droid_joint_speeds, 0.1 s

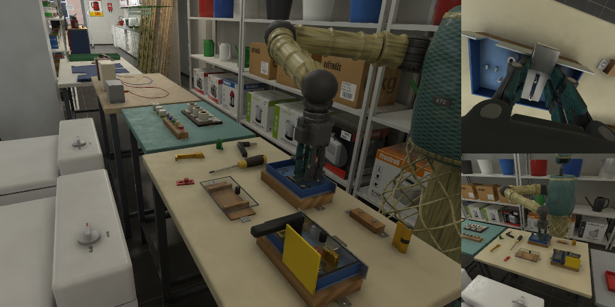R joints 98 29 76 105 94 79 -107, 698 5 66, 0 0 -100, -3 100 0, 34. Torso joints 638. Camera 1216 625 452, -38 -83 -40, -91 41 2

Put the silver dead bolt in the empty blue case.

[-0.02, 0.00, -0.02, -0.01, -0.02, -0.02, 0.00, 1.00, 0.000]
